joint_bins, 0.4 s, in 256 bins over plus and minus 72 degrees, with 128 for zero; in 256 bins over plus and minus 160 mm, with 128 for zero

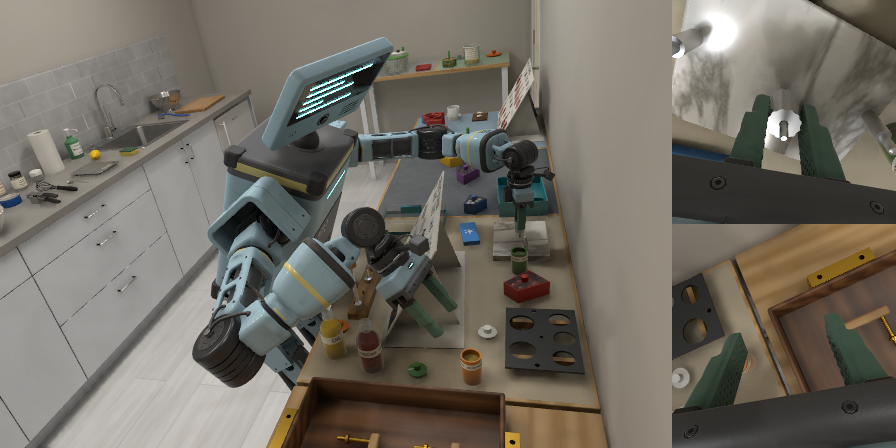R joints 57 78 -9 128 -114 93 49, 462 -438 1109, 61 -16 -78, -23 -97 1, 64. L joints 103 31 -79 70 -99 92 51, 606 224 928, -2 -1 -100, 21 -98 1, 24. Torso joints 441. Base. Camera 574 -1145 1682, -32 83 -45, 95 27 -17

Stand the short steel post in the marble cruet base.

128 128 128 128 128 128 128 149 127 128 128 127 127 127 127 37 128 128 128 128
